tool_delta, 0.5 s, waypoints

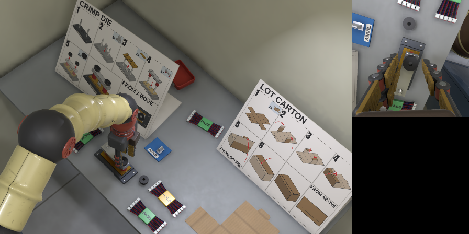R -66 1602 811, 0 100 -1, -43 -1 -90, 41. Base. Camera 2489, 5 86 51, 100 -6 0

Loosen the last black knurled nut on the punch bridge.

R499500519501499508474
